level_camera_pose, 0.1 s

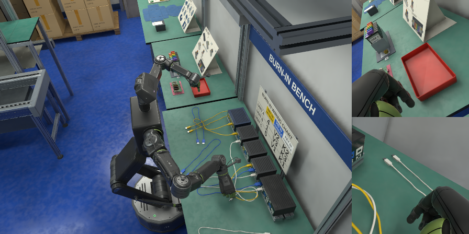R 204 1404 776, 20 98 4, 17 0 -98, 15, tips 15 26 124, 15 68 126, 6 43 74, -10 40 66, -22 39 60. L 65 1326 1630, 16 99 4, 17 1 -99, 11, tips 15 -28 125, 15 -66 125, 6 -43 74, -10 -40 66, -21 -39 60. Base. Camera 1498, -6 70 71, 100 8 0
R551851444520598504517500402015t500500500i500500500m500500500r500500500l500500500 L516831657516599504517501401011t500500500i500500500m500500500r500500500l500500500 B500500500

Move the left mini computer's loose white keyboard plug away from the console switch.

R546857444525596507526500403015l500500499 Lr500500499
